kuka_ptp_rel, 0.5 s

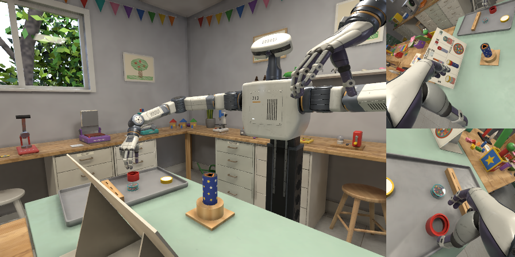R joints 85 71 -101 76 121 -46 -49, 579 -454 90, -1 1 -100, 77 63 0, 71, tips 15 3 125, 24 90 126, 6 90 125, -10 40 66, -22 39 59. L joints 89 66 -50 98 105 -92 -12, 498 322 403, 0 0 -100, -66 75 0, 96, tips 15 12 123, 21 -106 124, 4 -106 125, -13 -107 122, -28 -104 102. Torso joints 665. Base. Camera 1016 450 389, -68 -72 -14, -73 69 -2

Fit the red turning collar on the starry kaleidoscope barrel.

R: PTP_REL {A1 -2.66, A2 -0.88, A3 0.15, A4 -1.17, A5 0.53, A6 2.31, A7 -1.06}
R: GRIP(71.4)
